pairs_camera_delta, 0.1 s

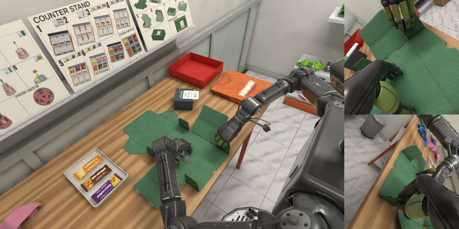R 242 138 935, -13 55 82, -72 52 -47, 0, tips 15 39 125, 21 51 125, 5 53 125, -13 52 122, -28 50 110. L 54 203 934, 6 71 70, -64 57 -52, 80, tips 16 1 124, 21 -92 126, 4 -95 125, -13 -94 122, -28 -96 106. Base. Camera 816, -6 -72 -70

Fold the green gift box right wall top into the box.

R: position x=-1 y=+0 z=+0 rotation rx=-0.1 ry=+0.2 rz=+0.1 thumb thumb_x=+3 thumb_y=+23 thumb_z=-9 index index_x=+0 index_y=-9 index_z=-4 middle middle_x=+0 middle_y=-5 middle_z=-2 ring ring_x=+1 ring_y=-5 ring_z=-2 little little_x=+1 little_y=-1 little_z=+0 | L: position x=+1 y=+13 z=+8 rotation rx=-1.2 ry=+0.0 rz=+0.1 grip=-3 thumb thumb_x=-1 thumb_y=-4 thumb_z=+0 index index_x=+0 index_y=-2 index_z=+0 middle middle_x=+0 middle_y=+2 middle_z=+1 ring ring_x=+0 ring_y=+0 ring_z=+0 little little_x=+0 little_y=+0 little_z=+0
